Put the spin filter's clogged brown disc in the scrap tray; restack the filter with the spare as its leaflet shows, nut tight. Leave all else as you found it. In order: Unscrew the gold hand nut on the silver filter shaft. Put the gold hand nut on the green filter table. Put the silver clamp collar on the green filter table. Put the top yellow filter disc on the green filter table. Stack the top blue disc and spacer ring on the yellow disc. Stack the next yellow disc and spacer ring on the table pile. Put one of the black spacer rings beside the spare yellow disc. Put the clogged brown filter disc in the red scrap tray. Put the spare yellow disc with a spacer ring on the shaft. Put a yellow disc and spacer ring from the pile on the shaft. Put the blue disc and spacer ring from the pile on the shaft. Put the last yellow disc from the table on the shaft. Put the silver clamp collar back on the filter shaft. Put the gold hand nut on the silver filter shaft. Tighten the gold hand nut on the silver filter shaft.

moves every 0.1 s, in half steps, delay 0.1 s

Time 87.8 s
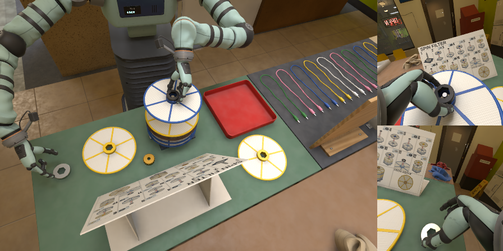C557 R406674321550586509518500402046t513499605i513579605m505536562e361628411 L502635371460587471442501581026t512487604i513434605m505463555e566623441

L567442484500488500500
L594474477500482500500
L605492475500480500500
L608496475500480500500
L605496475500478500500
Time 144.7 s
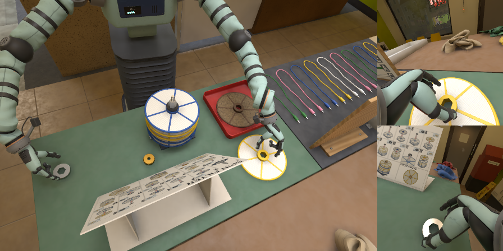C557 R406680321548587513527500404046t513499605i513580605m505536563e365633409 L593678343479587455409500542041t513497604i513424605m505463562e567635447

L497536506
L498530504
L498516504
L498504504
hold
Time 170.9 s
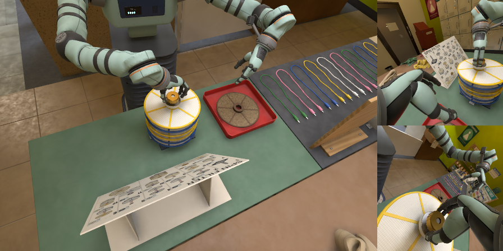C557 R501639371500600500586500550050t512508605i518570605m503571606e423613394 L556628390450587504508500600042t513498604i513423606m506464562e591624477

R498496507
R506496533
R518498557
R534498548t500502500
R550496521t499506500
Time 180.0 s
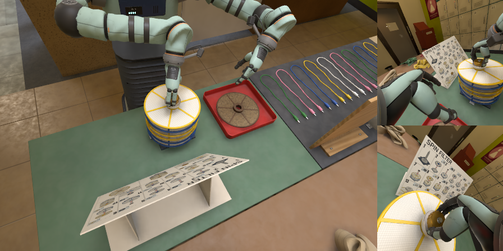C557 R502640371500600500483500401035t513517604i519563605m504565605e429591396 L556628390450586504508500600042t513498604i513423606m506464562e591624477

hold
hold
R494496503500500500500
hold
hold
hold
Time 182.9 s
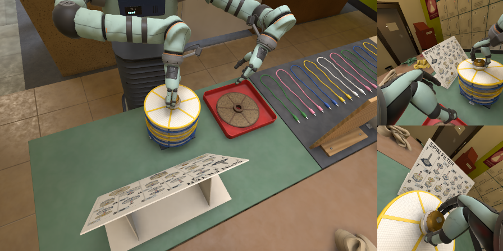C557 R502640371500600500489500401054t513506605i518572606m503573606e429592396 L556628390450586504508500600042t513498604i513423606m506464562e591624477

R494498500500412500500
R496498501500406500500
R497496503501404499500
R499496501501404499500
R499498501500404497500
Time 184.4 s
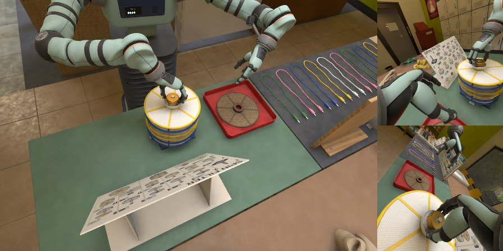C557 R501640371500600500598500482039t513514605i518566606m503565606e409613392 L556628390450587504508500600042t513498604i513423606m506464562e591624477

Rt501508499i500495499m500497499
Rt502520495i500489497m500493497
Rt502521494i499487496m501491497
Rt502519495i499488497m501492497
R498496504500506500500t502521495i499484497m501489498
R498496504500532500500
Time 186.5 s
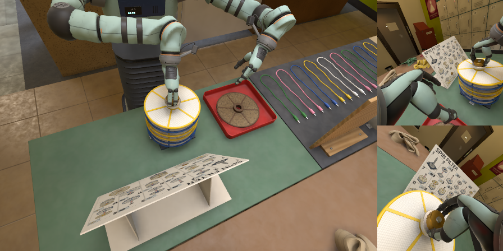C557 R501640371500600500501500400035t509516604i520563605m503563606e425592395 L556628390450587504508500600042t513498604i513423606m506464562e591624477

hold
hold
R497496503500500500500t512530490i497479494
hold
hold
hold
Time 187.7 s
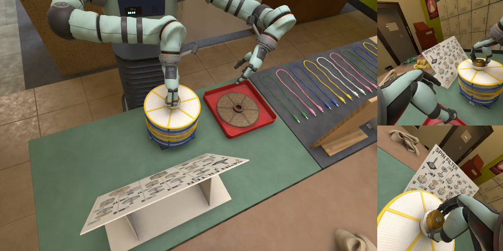C557 R501640371500600500501500400038t510514604i520566606m503565606e425592395 L556628390450586504508500600042t513498604i513423606m506464562e591624477

Rt501497500i500502500m500503500
Rt501492500i499508500m500508500
Rt502488500i498514500m500512500
Rt502486500i498514499m500513499
R497492503t501491500i499507499m500508499
R496472501
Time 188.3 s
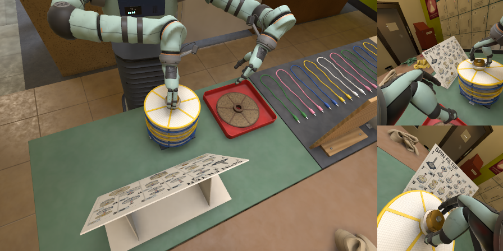C557 R501640371500600500500500400063t512502605i518579606m503577606e426592395 L556628390450587504508500600042t513498604i513423606m506464562e591624477

R492452500
R468440495500492500500
R440438488500484500500t501500500
R418448483500482500500
R409458482500480500500
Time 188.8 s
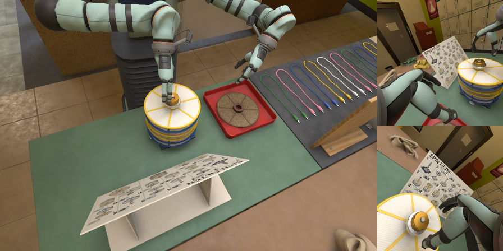C557 R495628370500600499506499400071t512498604i518581605m503581605e417586394 L556628390450586504508500600042t513498604i513423606m506464562e591624477

R409464482501478501500
R413468483501478501500
R430472486501482501500
R448478491501486501500
R470488495
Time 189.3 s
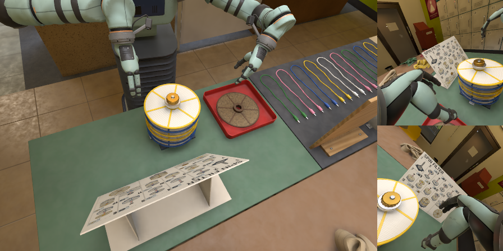C557 R472619365500600499525499403071t513498604i518581605m503581605e392586396 L555628390450586504508500600042t513498604i513423606m506464562e591624477

hold
hold
hold
hold
hold
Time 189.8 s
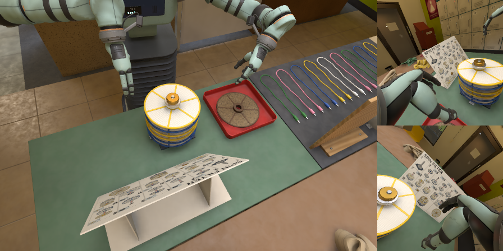C557 R468618364500600500528500404071t513498604i518581605m503581605e388586396 L556628390450586504508500600042t513498604i513423606m506464562e591624477

hold
hold
hold
R500498500
hold
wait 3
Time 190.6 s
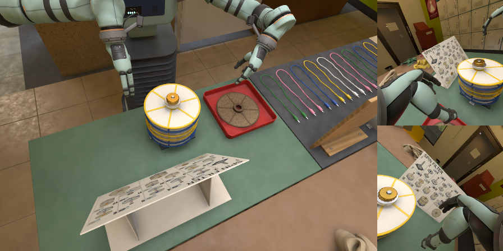C557 R469618364500600500528500404071t513498604i518581605m503581605e388586396 L556628390450587504508500600042t513498604i513423606m506464562e591624477

hold
hold
hold
hold
hold
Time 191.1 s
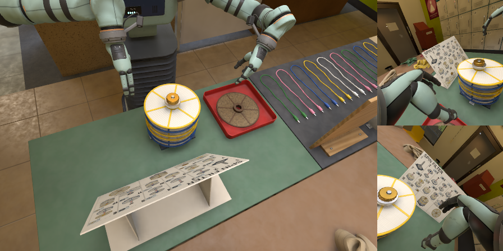C557 R469618364500600500528500404071t513498604i518581605m503581605e388586396 L556628390450587504508500600042t513498604i513423606m506464562e591624477

done
